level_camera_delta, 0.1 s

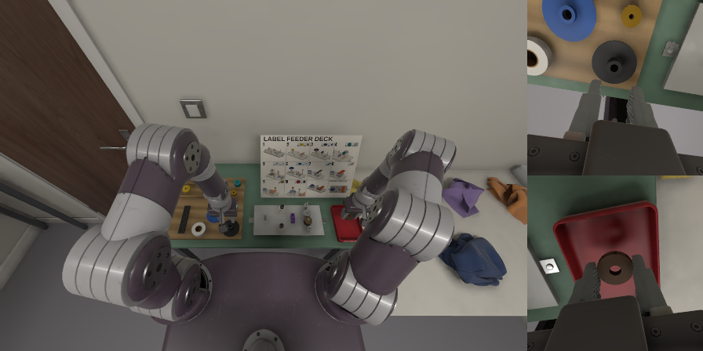R 362 786 343, 0 100 1, 100 0 1, 39. L -141 725 302, 0 100 0, 100 0 0, 32. Base. Head 0 55. Camera 1689, 0 82 57, 100 0 0

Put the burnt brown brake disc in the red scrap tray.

R499502500500500500461 L500500500 B500500500 E500500
